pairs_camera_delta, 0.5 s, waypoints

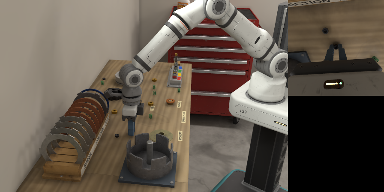R -47 130 1212, -1 90 44, 14 -44 89, 14. Base. Camera 666, 0 -90 -44

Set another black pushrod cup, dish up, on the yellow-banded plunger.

position x=+6 y=-57 z=-14 grip=-14
